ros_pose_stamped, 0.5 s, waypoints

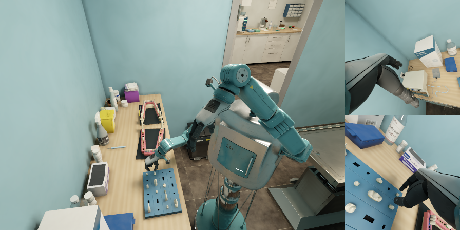R 409 -400 111, -2 0 -100, 76 -65 -2, 12, tips 15 28 125, 15 65 125, 6 43 74. L 485 -5 693, 8 0 -100, -100 0 -8, 96, tips 15 12 123, 21 -106 124, 4 -106 125. Base. Camera 873 234 1108, -59 -56 -58, -69 73 -1
right_pose: {position: {x: 0.4086, y: -0.4002, z: 0.1108}, orientation: {x: -0.907, y: -0.421, z: 0.008, w: 0.005}}
right_gripper: {position: 0.0116}
right_thumb: {thumb_x: 0.0154, thumb_y: 0.0279, thumb_z: 0.1246}
right_index: {index_x: 0.0152, index_y: 0.0655, index_z: 0.1253}
right_middle: {middle_x: 0.0062, middle_y: 0.0435, middle_z: 0.0741}
left_pose: {position: {x: 0.4848, y: -0.0050, z: 0.6932}, orientation: {x: -0.707, y: 0.706, z: -0.028, w: 0.027}}
left_gripper: {position: 0.0960}
left_thumb: {thumb_x: 0.0152, thumb_y: 0.0120, thumb_z: 0.1231}
left_index: {index_x: 0.0212, index_y: -0.1057, index_z: 0.1242}
left_middle: {middle_x: 0.0041, middle_y: -0.1062, middle_z: 0.1253}
base: {forward: 0.0000, left: 0.0000, turn_left: 0.000}

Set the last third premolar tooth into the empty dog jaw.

right_pose: {position: {x: 0.4791, y: -0.3701, z: 0.0932}, orientation: {x: -0.896, y: -0.444, z: 0.003, w: 0.001}}
right_thumb: {thumb_x: 0.0154, thumb_y: 0.0273, thumb_z: 0.1250}
right_index: {index_x: 0.0152, index_y: 0.0658, index_z: 0.1260}
right_middle: {middle_x: 0.0057, middle_y: 0.0439, middle_z: 0.0738}
left_pose: {position: {x: 0.4846, y: -0.0051, z: 0.6933}, orientation: {x: -0.707, y: 0.706, z: -0.028, w: 0.026}}
base: {forward: 0.0001, left: 0.0000, turn_left: 0.000}
